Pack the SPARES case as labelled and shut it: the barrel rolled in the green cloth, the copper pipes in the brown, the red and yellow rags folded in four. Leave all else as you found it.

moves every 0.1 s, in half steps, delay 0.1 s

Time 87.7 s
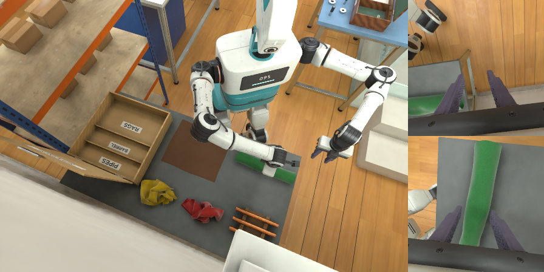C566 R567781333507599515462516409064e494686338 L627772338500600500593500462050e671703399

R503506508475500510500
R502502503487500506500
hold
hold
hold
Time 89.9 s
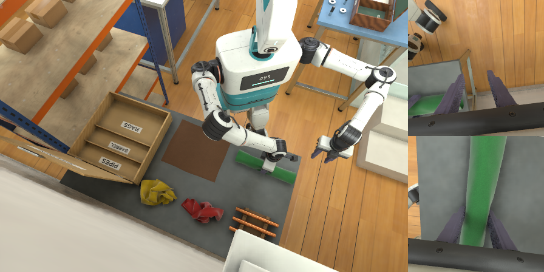C566 R567794335500600500459500409038e505685340 L627772338500600500593500462050e671703399

R500500500500500500490
R500500500500500500490
R500500500500500500490
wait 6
R500488500
R499478498500502500500
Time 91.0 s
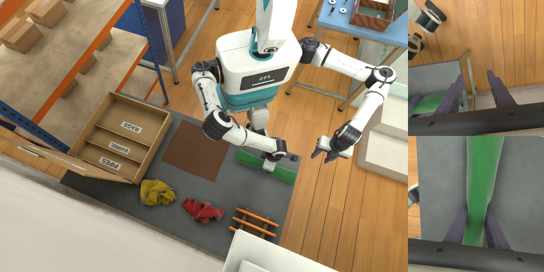C566 R568794335500600500459500409035e505685340 L627772338500600500593500462050e671703399

R499472498
R500470500
R494464499
R488460496
R483458497
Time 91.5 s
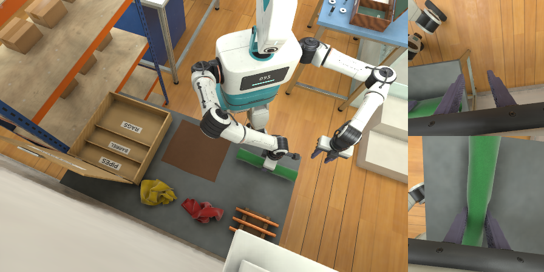C566 R567787335500600500459500409035e502681340 L627772338500600500593500462050e671703399

R483458497
R483458497
R483460497
R483460497
R480460497
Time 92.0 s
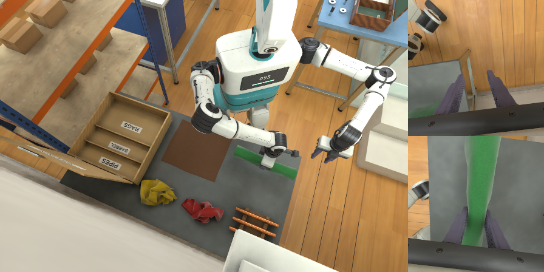C566 R562776334500600500459500409035e495676342 L627772338500600500593500462050e671703399

R463468499
R444478501500498500500
R434482500
R435482502
R436482503501498502500
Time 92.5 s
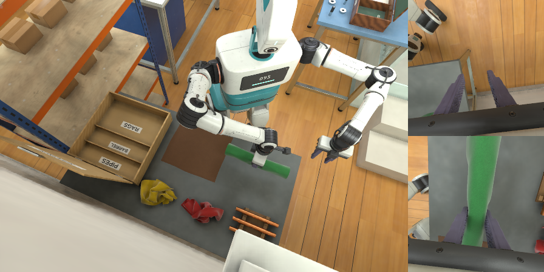C566 R551769333501600500459500409035e482672345 L627772338500600500593500462050e671703399

R435480502
R434480500e439492524
R435482502501498502500e439498524
R438482502e431518520
R437482501e429526521
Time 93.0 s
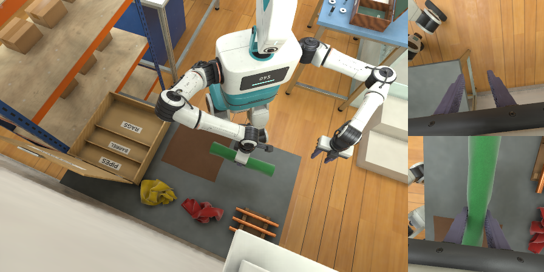C566 R533764334501600500461500408035e464671351 L627772338500600500593500462050e671703399

R435482502
R433482503500498500500e432528531
R425488509e427542535
R416494513e421550544
R411496516e421560551
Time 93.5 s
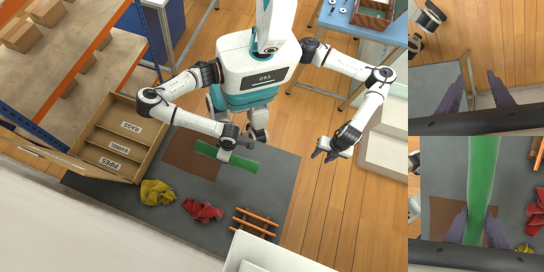C566 R514760335501600500462500408035e444679359 L627772338500600500593500462050e671703399

R411498516
R411498516
R411498516
R411498516
R411496516
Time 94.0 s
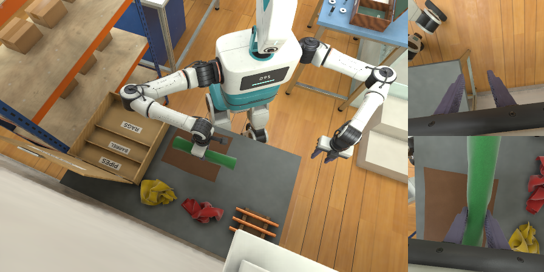C566 R490760340501600500462500408035e423697377 L627772338500600500593500462050e671703399

R412496518
R414498517
R413498515
R411496516e491544563
R411496516e492528562
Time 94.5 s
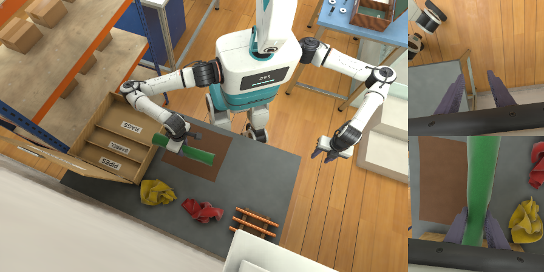C566 R466760345501600500462500408035e416717396 L627772338500600500593500462050e671703399

R411496516e494514561
R411496516e495500562
R411496516e497488561
R413498515e498480556
R414498514e499472550
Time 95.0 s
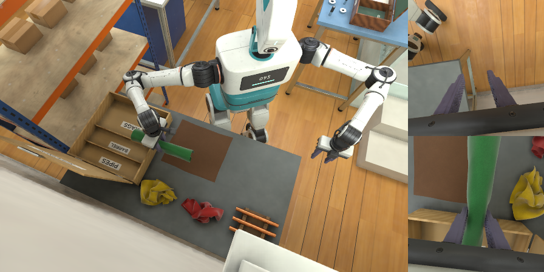C566 R441759350501600500462501408035e415720414 L627772338500600500593500462050e671703399

R422498514e500470549
R432500514e502470538
R436502513e503468535
R436504513e504464529 Le500502500
R436504513e506460525
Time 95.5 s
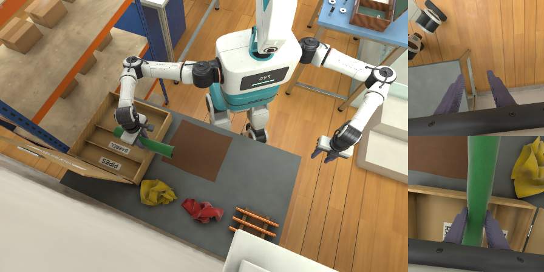C566 R420760354501600500462501408035e415712426 L627772338500600500593500462050e671703399

R436502513e504474519
R436502513e503490510
R436504513
R437504515
R436502513
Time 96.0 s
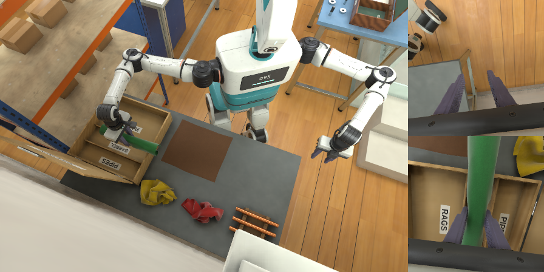C566 R403761358501600500462501408035e416706430 L627772338500600500593500462050e671703399

R436502513500500503500
R436502513
R436502513
R440502513e497502485
R464500508e497504490
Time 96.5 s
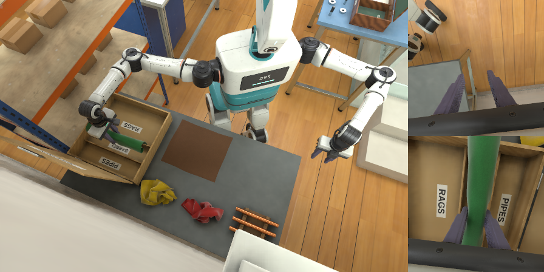C566 R385762362501600500462500408035e416705429 L627772338500600500593500462050e671703399

R488498504e500502500
hold
hold
hold
hold
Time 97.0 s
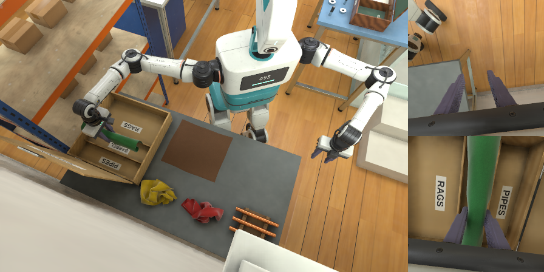C566 R380763363500600500462500408035e416706428 L627772338500600500593500462050e671703399

hold
hold
hold
hold
hold
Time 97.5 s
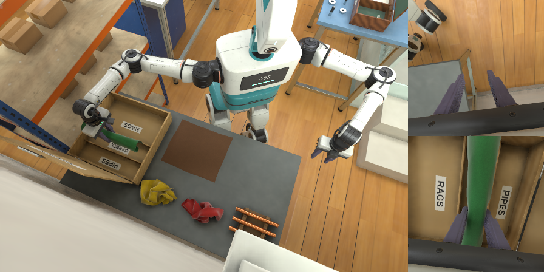C566 R380763363500600500462500408035e416706428 L627772338500600500593500462050e671703399

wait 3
R499510496492500503500
R500524493486500505500
R498528494485500506500
R498526494482500506500
R498526494482500506500
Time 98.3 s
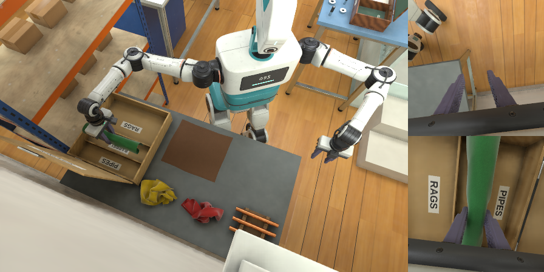C566 R380767362496600492462491408035e417708433 L627772338500600500593500462050e671703399

R498528494483500507500e512526534 Le500498500
R499528491483500507500
R499526491483500507500
R498526494485500506500
R498526494485500506500
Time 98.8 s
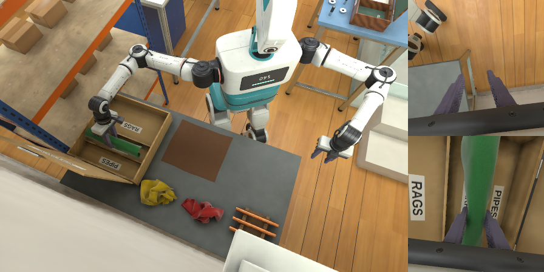C566 R379775360490596476463473411035e420714443 L627772338500600500593500462050e671703399

R499522498
R502518503496500501500
R502518503
R502518506500500500500
R503512508506500498500
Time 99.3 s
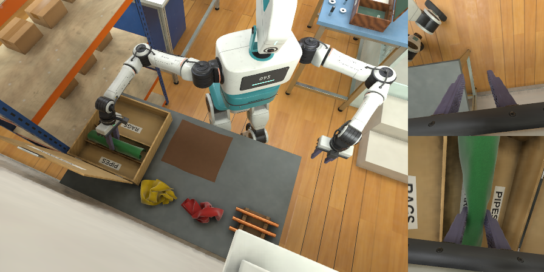C566 R379782359487594468464465413035e423717447 L627772338500600500593500462050e671703399

R505508511509500496500
R505508511509500496500
R505508514510500497500
R504506512510500497500e496500491
R505506511509500496500
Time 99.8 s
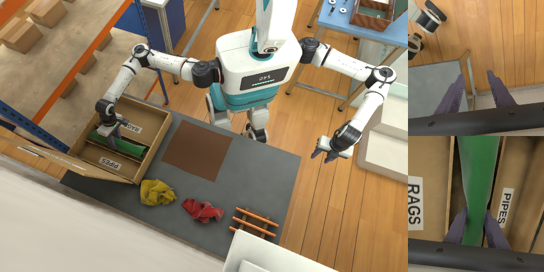C566 R380786362490596475463473411035e422716445 L627772338500600500593500462050e671703399

R505508511509500496500
R504508509512500496500
R503506508512500496500
R503506508514500495500
R504506509513500494500
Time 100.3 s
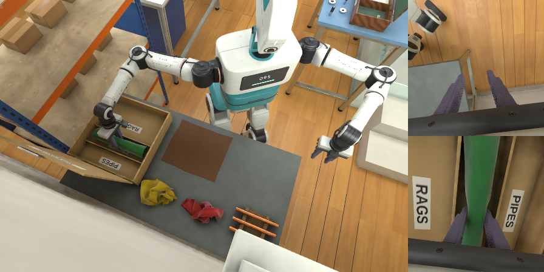C566 R381788365494599486462484409035e420715441 L627772338500600500593500462050e671703399

R503506508511500495500
R501508502514500495500
R499508498515500494500
R498504497510500497500
hold
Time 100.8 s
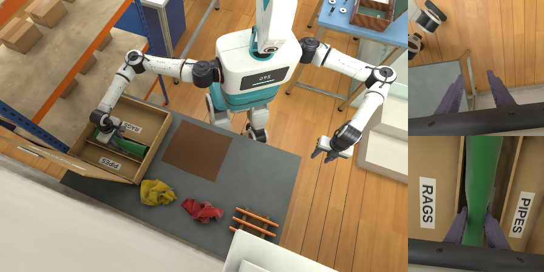C566 R382790366500600499462499408035e417713432 L627772338500600500593500462050e671703399

hold
hold
R500500500
hold
R500502500
R500506500
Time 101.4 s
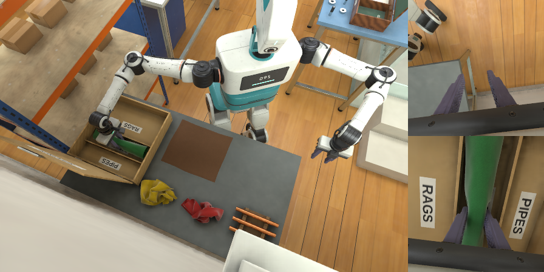C566 R382791366500600500462500408035e416712431 L627772338500600500593500462050e671703399

R500506500
R500506500499498498500
R499508498
R500498500500500500500
hold
